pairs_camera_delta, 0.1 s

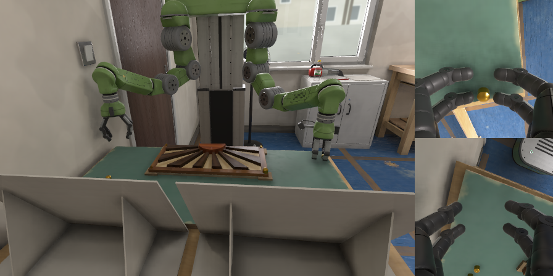R -376 -11 984, 5 91 41, 97 -14 20, 58, tips 18 -37 146, 18 37 147, -18 36 146, -18 -37 147. L 431 74 897, 4 91 41, 38 -39 84, 24, tips 18 19 131, 18 -21 130, -18 -21 130, -18 21 130. Base. Camera 472, -4 -91 -41

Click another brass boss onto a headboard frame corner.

R: position x=+0 y=+0 z=+0 grip=+1 thumb thumb_x=+0 thumb_y=+0 thumb_z=+0 index index_x=+0 index_y=+0 index_z=+0 middle middle_x=+0 middle_y=+0 middle_z=+0 ring ring_x=+0 ring_y=+0 ring_z=+0 | L: position x=+0 y=+5 z=+3 rotation rx=-0.2 ry=+0.0 rz=+0.0 grip=-14 thumb thumb_x=+0 thumb_y=-6 thumb_z=+0 index index_x=+0 index_y=+8 index_z=+0 middle middle_x=+0 middle_y=+8 middle_z=+0 ring ring_x=+0 ring_y=-8 ring_z=+0 | base forward=+0 left=+0 turn_left=+0.0
